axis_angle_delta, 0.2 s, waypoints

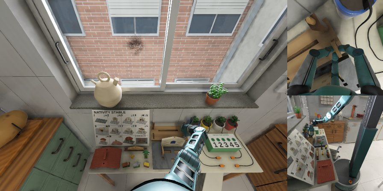R 634 -87 57, 24 -2 -97, -56 -82 -12, 12, tips 0 -12 153, 16 9 153, -11 6 153. Base. Head 25 43. Camera 105 35 884, 66 31 -68, 42 -91 0

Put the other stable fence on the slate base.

position: 0.0 0.0 0.0; gripper: 0.8; thumb: 0.0 0.0 -0.1; index: 0.0 0.0 -0.1; middle: 0.6 -0.3 -0.1
base: 0.0 0.0 0.0
